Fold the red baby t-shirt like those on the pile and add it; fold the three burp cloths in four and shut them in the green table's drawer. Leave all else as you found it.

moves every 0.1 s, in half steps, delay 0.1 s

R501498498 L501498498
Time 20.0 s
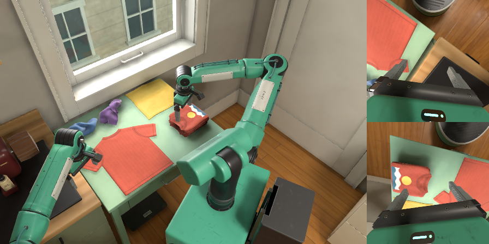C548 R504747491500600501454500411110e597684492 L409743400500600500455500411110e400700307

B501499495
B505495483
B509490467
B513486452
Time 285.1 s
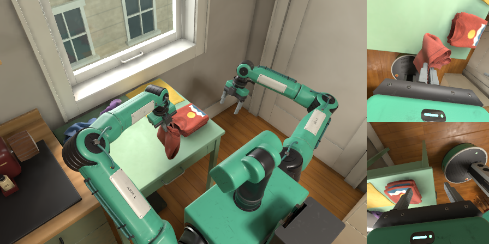C548 R560756507474594477565500424085e654719473 L486735452513598511575482564004e439655364

hold
hold
hold
hold
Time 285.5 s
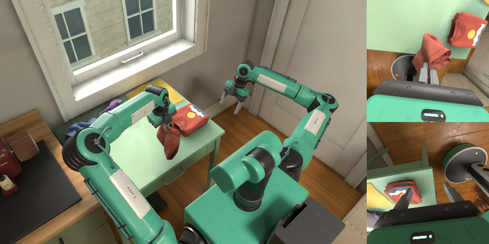C548 R560756507474594477565500424085e654719473 L486735452513598511575482564004e439655364

hold
hold
hold
hold
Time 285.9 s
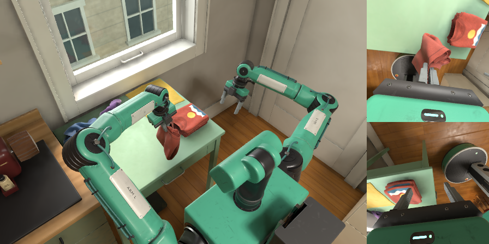C548 R560756507474594477565500424085e654719473 L486735452513598511575482564004e439655364

hold
hold
hold
hold
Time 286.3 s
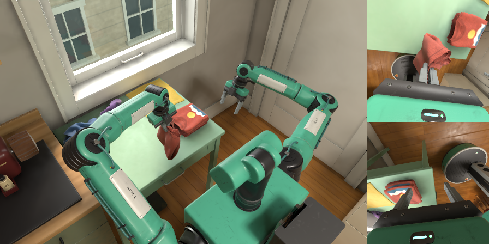C548 R560756507474594477565500424085e654719473 L486735452513598511575482564004e439655364

hold
hold
hold
hold
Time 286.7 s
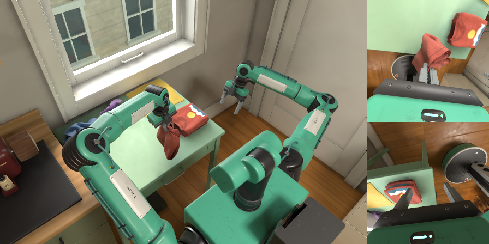C548 R560756507474594477565500424085e654719473 L486735452513598511575482564004e439655364

hold
hold
B506496500
B517489500
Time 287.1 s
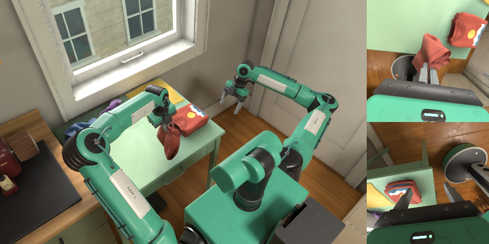C548 R560756507474594478565500424085e654719473 L486735452513598511575482563004e439655364

L499500504 B530482500
R498506506500500500500 B540476499
B546472499
R501498498 B544472499
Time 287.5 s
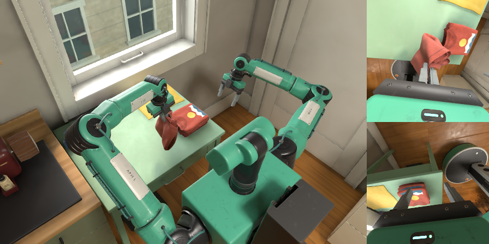C548 R557756524474594478564500423085e652719487 L483735469514598511575482563004e437656378

B539476499
B529482500
B515491500
hold
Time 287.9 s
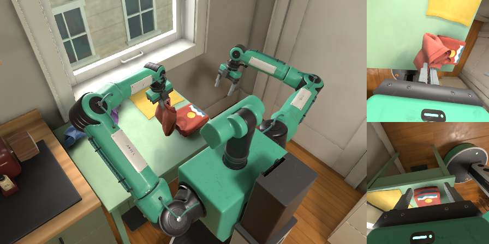C548 R555756541474594478564500423085e650719506 L481735487514598511575483563004e434655397

hold
hold
hold
hold
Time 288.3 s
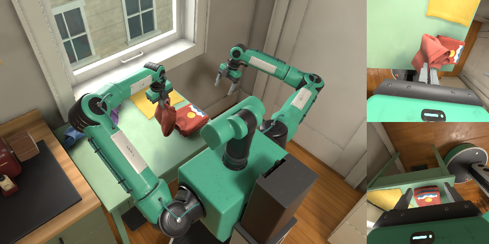C548 R555755540474594478564500423085e649719507 L481734486513598511575482563004e434655398

hold
hold
hold
hold
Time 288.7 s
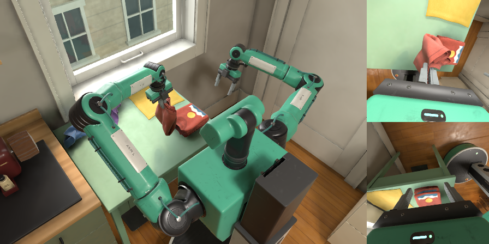C548 R555756541474594478564500423085e649719507 L481734487513598511575482563004e434655399

hold
hold
hold
hold
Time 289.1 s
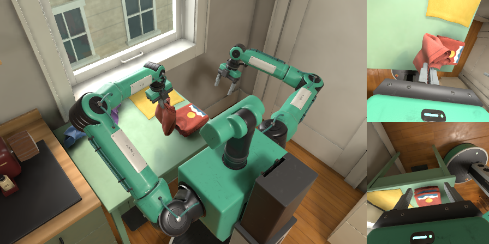C548 R555756541474594478564500423085e649719507 L481735487513598511575483563004e434655399

hold
hold
hold
hold
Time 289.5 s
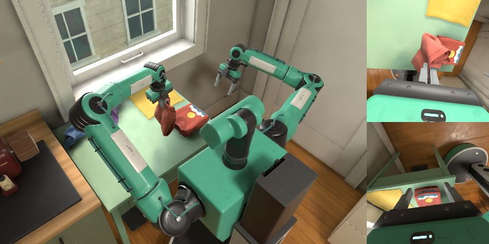C548 R555756541474594478564500423085e649719507 L481735487513598511575483563004e434655399

hold
hold
Le495510506
Le477532509
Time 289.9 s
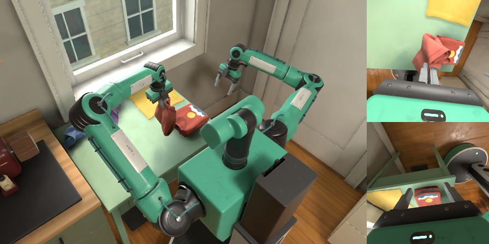C548 R555756541474594478564500423085e649719507 L481734487513598511575483563004e434655399

Le461554512
Le457564514
Le462568515
Le466570516
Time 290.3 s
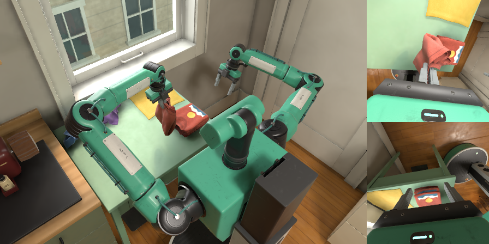C548 R555756541474594478564500423085e649719507 L481734487514598511575482563004e427664400

Le470570517
L501498498e476572522
L524500518500498500500e502562541
L553502539500496500500e537532559
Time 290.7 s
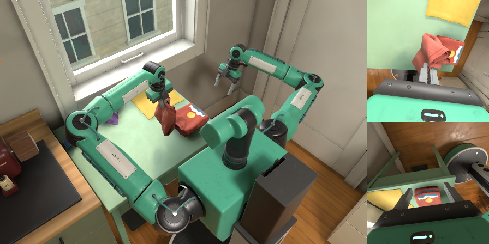C548 R555756541474594478564500423085e649719507 L481734487514598511575482564004e420679403

L571502549499496502500
L570500550500496500500
L561500546503494500500
L556502542503494500500
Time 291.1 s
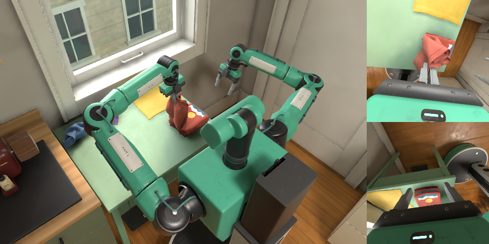C548 R556756541474594478564500423085e649719507 L496735499513599511573483566004e431683416

L555502540500496500500
L555502541500496500500
L552502541502496501500
L549502538503494500500
